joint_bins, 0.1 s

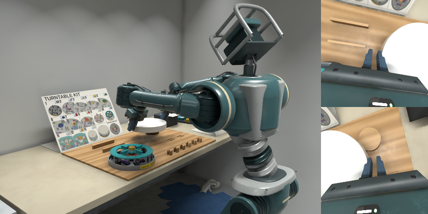R joints 95 24 -102 80 -105 66 -122, 621 -108 102, 44 1 -90, 5 -100 1, 13. L joints 94 29 -100 85 -109 70 -115, 605 132 103, 44 3 -90, 6 -100 -1, 14. Torso joints 386. Base. Camera -618 1082 531, 71 -67 -20, -69 -73 1

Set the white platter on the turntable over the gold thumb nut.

128 128 128 128 128 128 128 32 128 129 128 129 128 128 128 33 128 128 128 128
